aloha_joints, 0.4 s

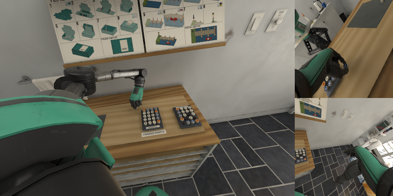R joints 130 29 -71 89 -96 106 -122, 482 -72 1281, 0 0 -100, 100 0 0, 96, tips 15 -12 123, 21 106 124, 4 106 125, -13 107 122, -28 104 102. L joints 89 67 -100 70 106 -105 -158, 400 476 809, 1 1 -100, 94 34 1, 4, tips 15 -34 124, 16 -63 126, 6 -43 69, -10 -40 61, -21 -40 55. Torso joints 224. Base. Head 43 34. Camera 129 61 1283, 51 56 -65, 67 -73 -10
[1.546, 1.173, -1.741, 1.218, 1.854, -1.829, -2.759, 0.04, 0.015, -0.034, 0.124, 0.016, -0.063, 0.126, 0.006, -0.043, 0.069, -0.010, -0.040, 0.061, -0.021, -0.040, 0.055, 2.263, 0.509, -1.231, 1.549, -1.671, 1.857, -2.131, 1.00, 0.015, -0.012, 0.123, 0.021, 0.106, 0.124, 0.004, 0.106, 0.125, -0.013, 0.107, 0.122, -0.028, 0.104, 0.102, 0.224, 0.000, 0.000, 0.000, 0.750, 0.601]

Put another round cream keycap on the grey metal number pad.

[1.593, 1.014, -1.743, 1.352, 1.909, -1.822, -2.561, 0.00, 0.016, -0.044, 0.121, 0.017, -0.052, 0.123, 0.006, -0.044, 0.064, -0.010, -0.041, 0.057, -0.021, -0.041, 0.051, 2.262, 0.510, -1.231, 1.551, -1.671, 1.856, -2.130, 1.00, 0.015, -0.012, 0.123, 0.021, 0.106, 0.124, 0.004, 0.106, 0.125, -0.013, 0.107, 0.122, -0.028, 0.104, 0.102, 0.224, 0.000, 0.000, 0.000, 0.750, 0.601]
